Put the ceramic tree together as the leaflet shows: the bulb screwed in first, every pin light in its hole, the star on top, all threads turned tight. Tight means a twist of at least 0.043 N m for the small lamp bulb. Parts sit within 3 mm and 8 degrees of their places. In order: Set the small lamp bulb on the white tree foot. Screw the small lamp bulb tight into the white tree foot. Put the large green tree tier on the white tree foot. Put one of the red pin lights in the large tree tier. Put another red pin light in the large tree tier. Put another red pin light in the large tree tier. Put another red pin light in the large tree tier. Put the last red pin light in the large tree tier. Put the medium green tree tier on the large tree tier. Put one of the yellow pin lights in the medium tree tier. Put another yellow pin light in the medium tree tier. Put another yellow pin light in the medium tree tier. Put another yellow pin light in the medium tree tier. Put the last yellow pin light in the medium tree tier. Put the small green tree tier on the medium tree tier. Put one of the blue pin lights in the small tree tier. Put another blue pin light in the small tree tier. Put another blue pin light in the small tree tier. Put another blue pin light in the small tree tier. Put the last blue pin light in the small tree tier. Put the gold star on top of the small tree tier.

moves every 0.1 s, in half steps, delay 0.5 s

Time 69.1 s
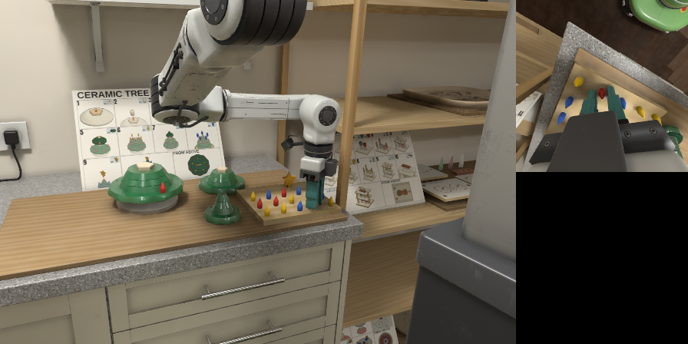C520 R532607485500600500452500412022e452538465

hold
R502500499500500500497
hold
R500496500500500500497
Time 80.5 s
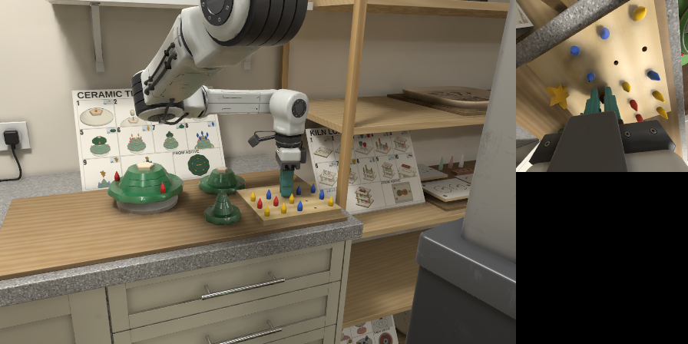C520 R516605502500600500510500401012e444536462

R402474509500486500500e441476457
R398478508500486500500e444476454
R396484509500486500500e448480451
R397488506498486501500
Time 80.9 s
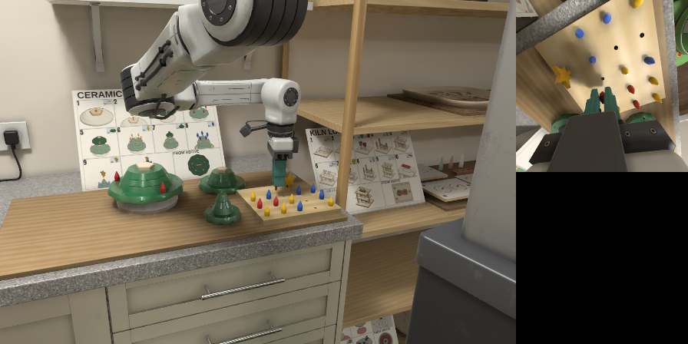C520 R508599503500600500514500401012e440533460

R397490506498486501500
R395490507500486500500
R395490505501486502500
R399490504501486502500
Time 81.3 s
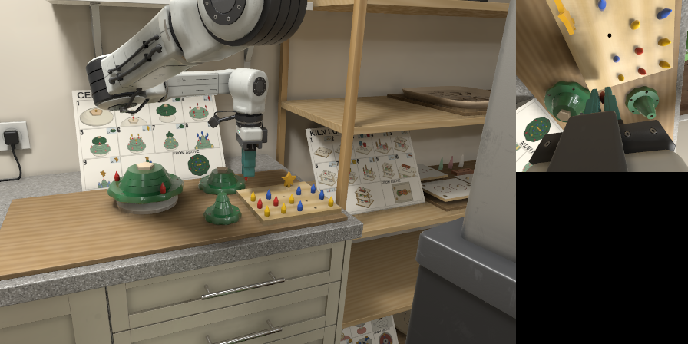C520 R488594505500600500524500403012e427528451

R407490503500486500500e472480463
R421490501500488500500e479482471
R442492501500492500500
R466500500
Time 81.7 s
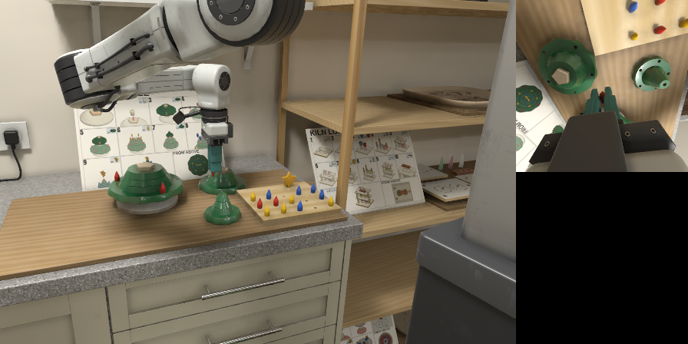C520 R466592506500600500534500406012e418526441

R485506500501498502500
R500506500
hold
hold
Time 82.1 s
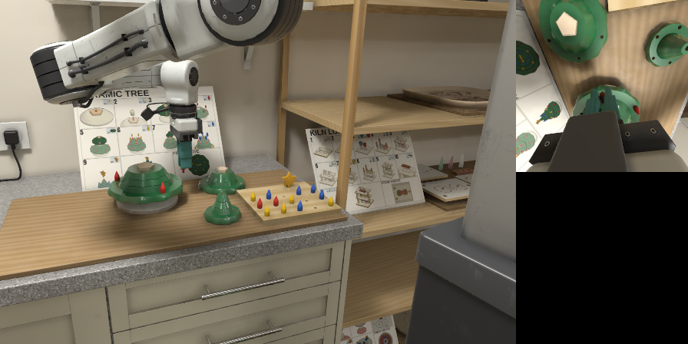C520 R447590507500600500542500409012e413523433

hold
R499510498
R501520498
R502524499499500498500
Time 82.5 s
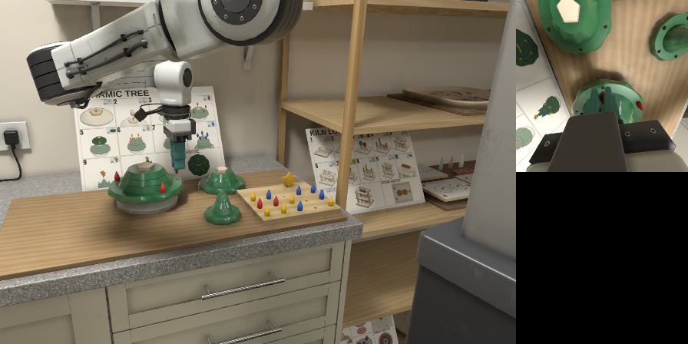C520 R444590507500600500543500410012e412523431

R500520500
R500518500
R500516500
R502510499
hold
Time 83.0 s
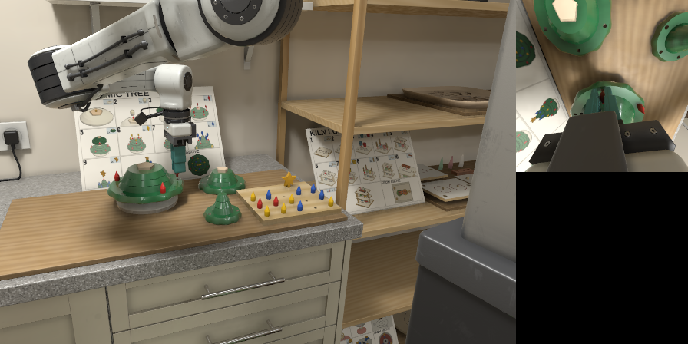C520 R445593506500600500543500410012e412524431

hold
R500500500500500500510
hold
hold
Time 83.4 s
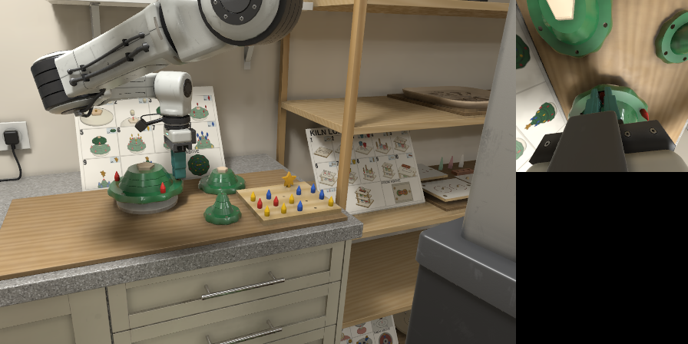C520 R445597507500600500543500410012e413526431

hold
hold
hold
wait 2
R500478500
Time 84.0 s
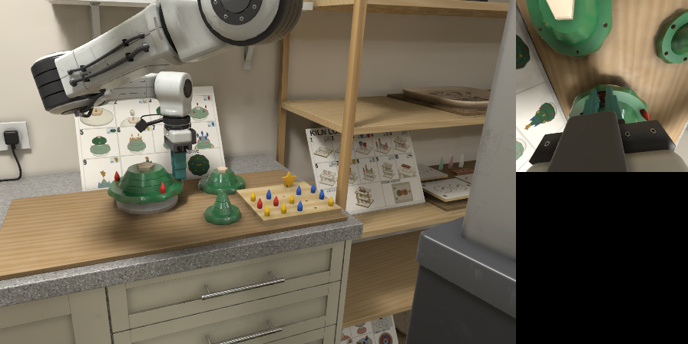C520 R445597507500600500543500410020e413527431

R501458498
R509450495500496500500
R522454489500492500503e492476502
R544462480500490500500
R565472468500488500500
R584486460500486500500
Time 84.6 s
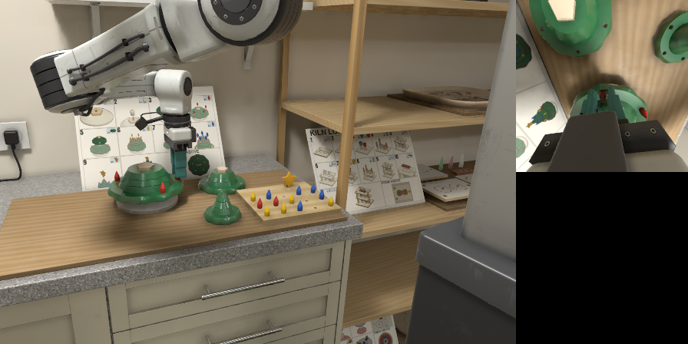C520 R445594507500600500543500410022e413526431

R591498456500484500500
R595512455498482499500e518524518
R595520456498482499500
R595526456500484500500
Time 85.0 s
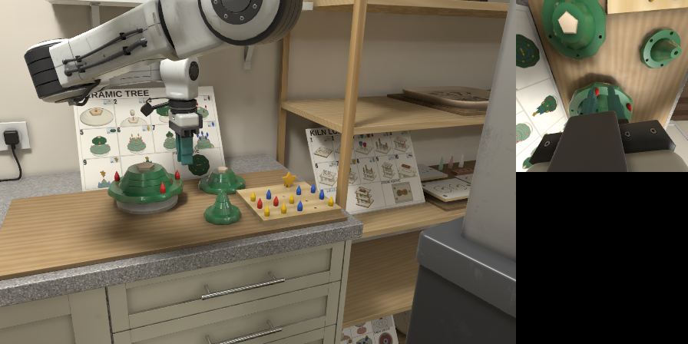C520 R449586504500600500547500412022e411522431

R594530457500484500500
R588534461500484500500
R581534465500484500500
R565528472499488498500
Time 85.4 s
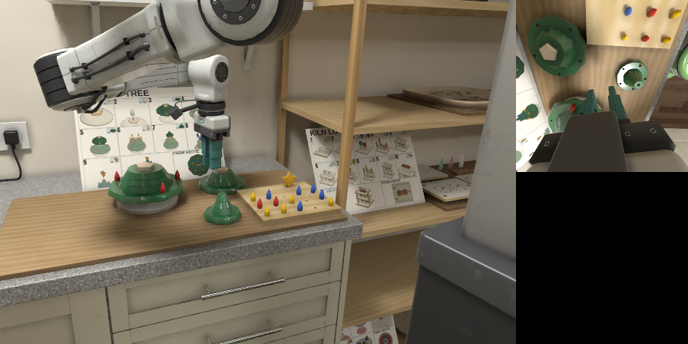C520 R470586494500600500559500419025e414525433

R544524480499492498500
R522520489e511510507
R509514495500498500500e504502505
R500506500e500502500
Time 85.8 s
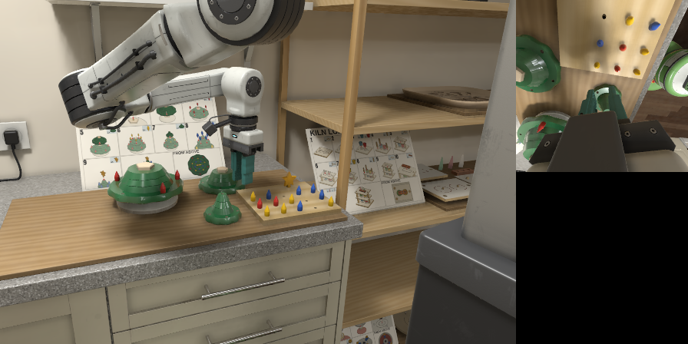C520 R489593486500600500568500426025e421534438

hold
hold
R500500500
hold
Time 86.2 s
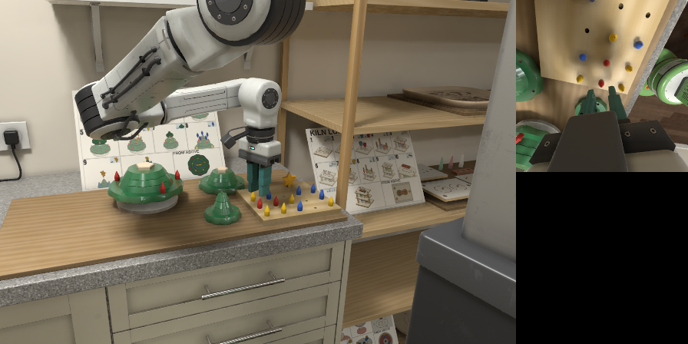C520 R497597482500600500572500430025e426540440

hold
R500516500
R500532500
R500538500
R500534500500500500497
R500522500
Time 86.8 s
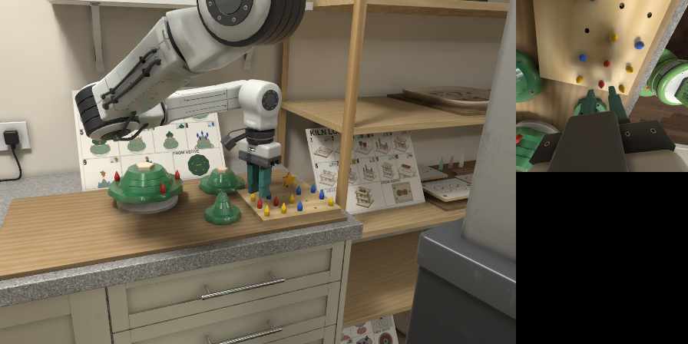C520 R497598482500600500572500430025e426540440

R500508500
hold
R502500499500500500497
hold
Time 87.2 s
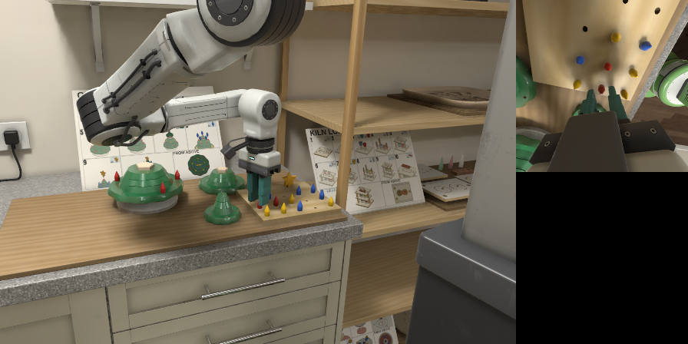C520 R497604482500600500572500430025e427542439

R500500500500500500497
hold
R500500500500500500497
hold
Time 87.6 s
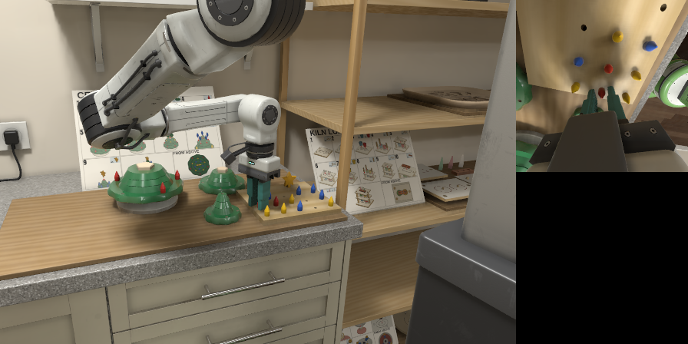C520 R497607482500600500572500430020e427544438

R500498500500500500497
R500498500
R500500500500500500497
hold
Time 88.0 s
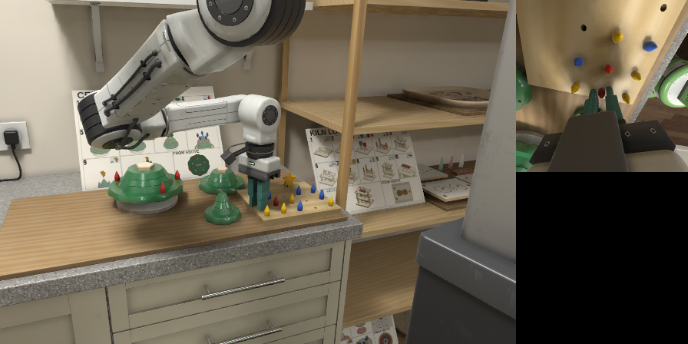C520 R497607482500600500572500430017e427544438

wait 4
R502484499
R498468499
R483462499500498500500
R462466499500496500500
R439464498500494500500
R419460495500492500500e450462452
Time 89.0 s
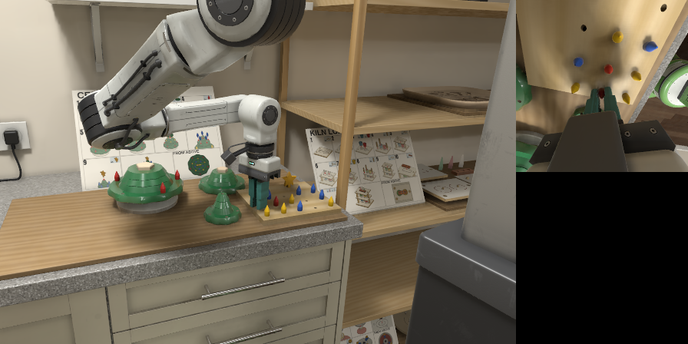C520 R497607482500600500572500430012e427544438

R406462493498490501500
R401466490498490501500
R399472491500490500500
R398476489500490500500
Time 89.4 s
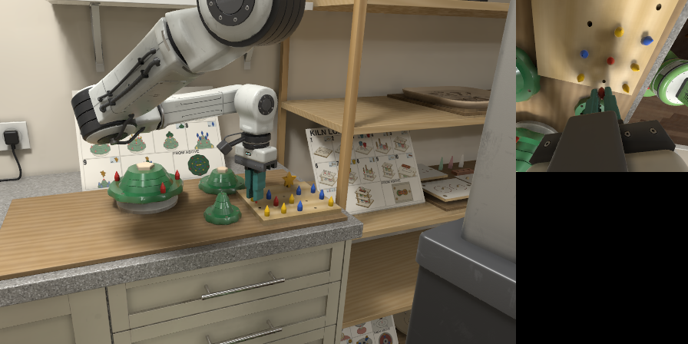C520 R495601482500600500572500431012e424541437

R397482490500490500500
R397486490500490500500
R395492492501490502500e478472440
R395496492499490502500
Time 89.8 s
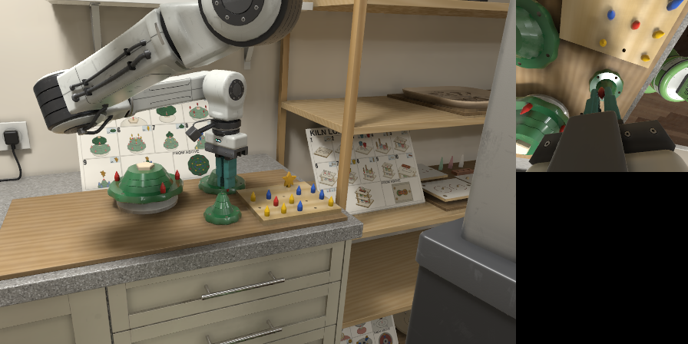C520 R475592481500600500577500436012e414533425

R396500494498490501500
R396504496500492500500
R400506501501492502500
R409506503501492502500
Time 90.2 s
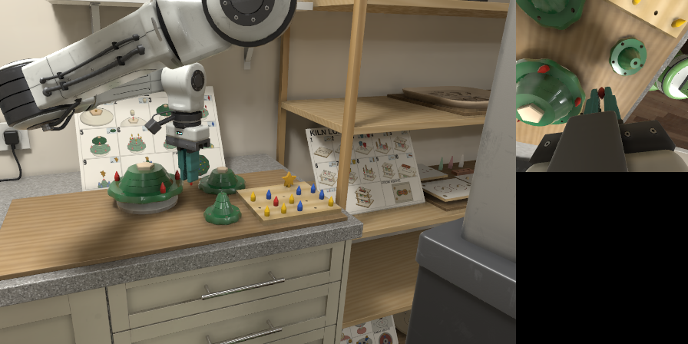C520 R453588479501600500582499442012e407528410

R430506504500492500500
R453508504e498494494
R478508503e499498498
R492508500
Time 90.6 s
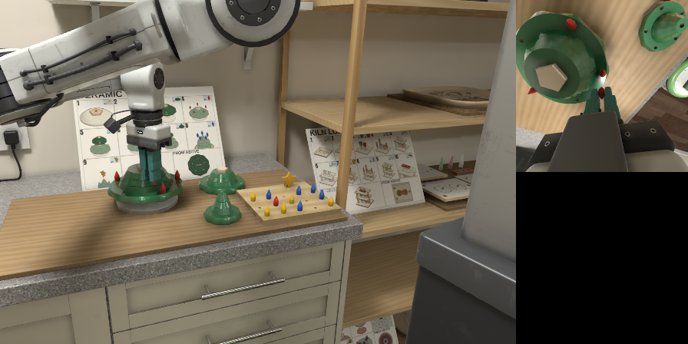C520 R434588478500600499585499447012e404524400

R500506500
hold
hold
hold
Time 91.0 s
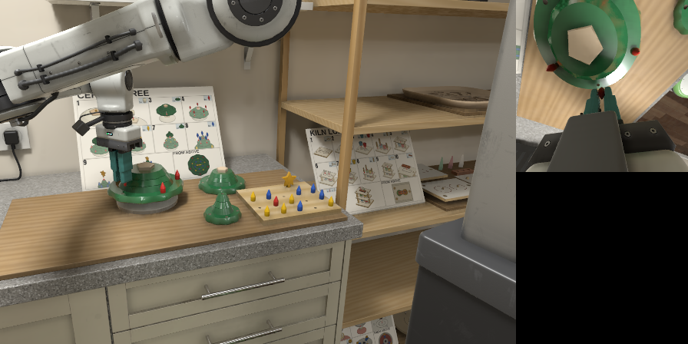C520 R416590478501600499588499452012e404523397

R500510500
R500518500
R500522500
R500518500
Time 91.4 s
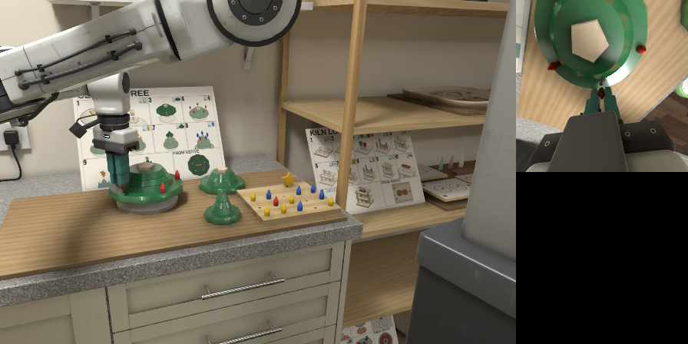C520 R415591478500600500588500452012e404523397

R500518500
R501516502
R501510502502498499500
hold
hold
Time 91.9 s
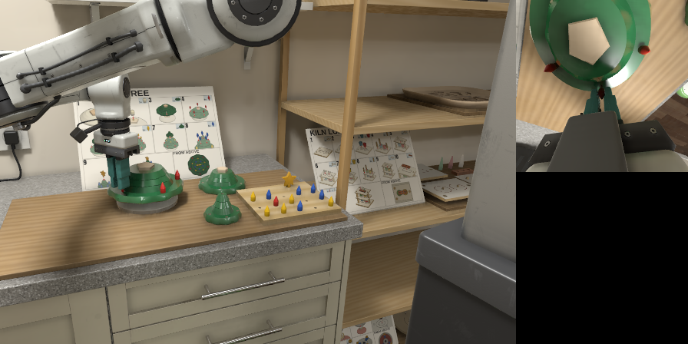C520 R415594479500600499588500452012e405525397

R500500500500500500510
hold
hold
hold
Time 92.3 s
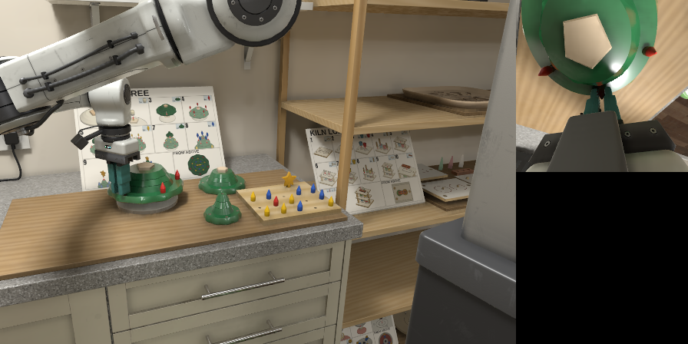C520 R415597479500600500588500452012e405527398

hold
hold
hold
hold
R499478498
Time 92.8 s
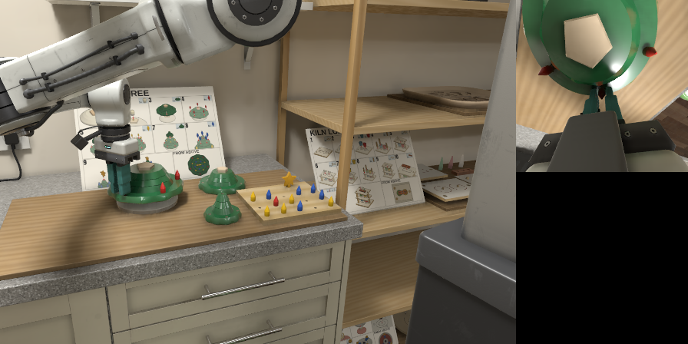C520 R415597479500600500588500453020e405527397

R502458499e490472501
R511450501500498500500
R526454503500496500503
R552462505500494500500
R576472508500492500500
R593484511498492501500
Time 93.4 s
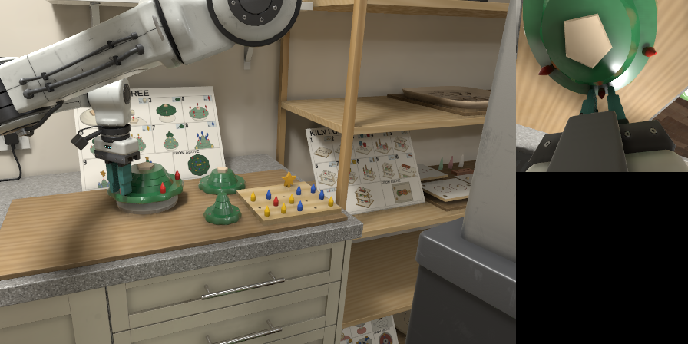C520 R415597479500600500588500453022e405527397

R602494513498490501500
R608504511500490500500e513518550
R610510511500490500500e516522554
R608514511500490500500e520524559
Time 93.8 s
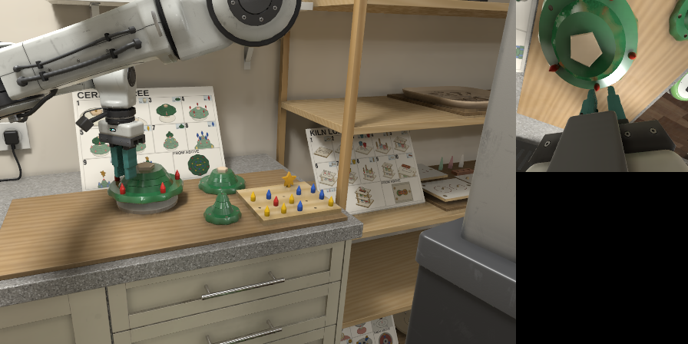C520 R420586479500600500589500455024e404522398

R608516511499490498500
R605516510499490498500
R607518509500490500500
R605520510500490500500
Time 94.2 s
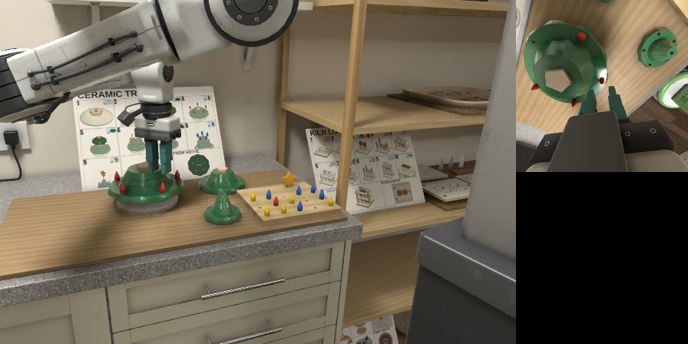C520 R438584482500600500592500461025e405525407

R605520510500490500500
R606520512500490500500e554532569
R606518512502490499500e558528568
R602518511502490499500e561528563
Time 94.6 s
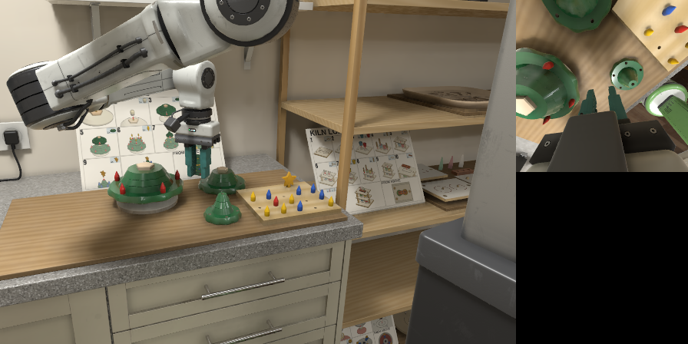C520 R464588484500600500595500469025e411531420

R595518511500490500500e561526557
R576516508
R552514505499496498500
R526512503
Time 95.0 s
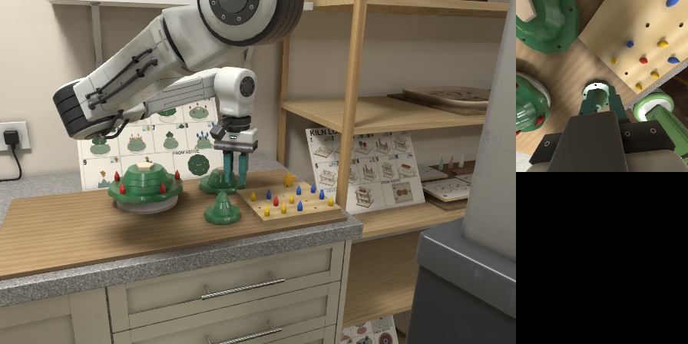C520 R486592486500600500597500476025e422539435

R509512502502498499500
hold
hold
hold
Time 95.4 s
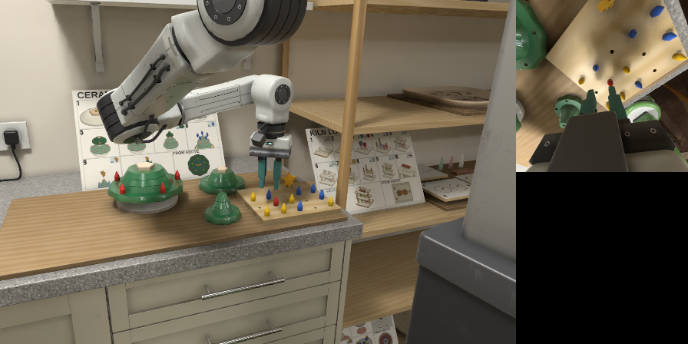C520 R505596488499600500598501482025e434543447

R500500500
R500502500
R500516500
R500530500
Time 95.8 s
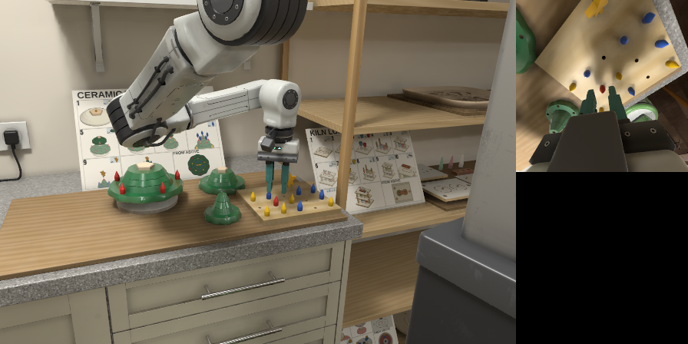C520 R509599489500600500599500484025e437545448

R500536500
R499534498500500500497
R500522500
hold
R500502500500500500497
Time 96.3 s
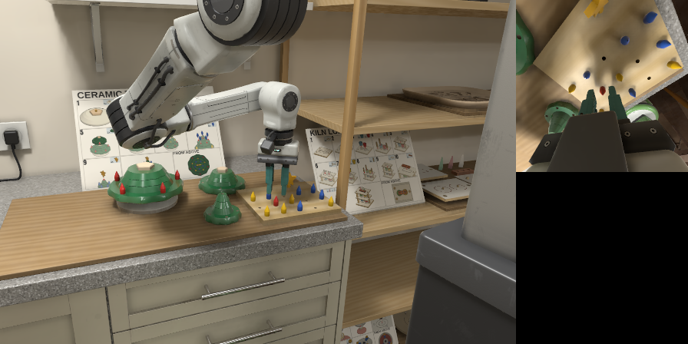C520 R509601489500600500599500483025e437546448

R501500498500500500497
hold
R500500500500500500497
hold
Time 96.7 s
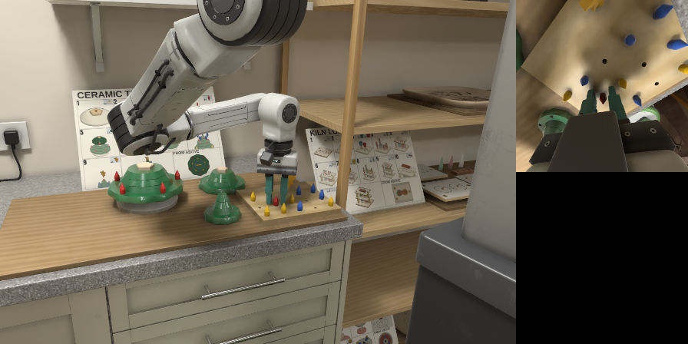C520 R509607489500600500599500483025e438549446

R500498500500500500497
hold
R500500500500500500497
R500500500
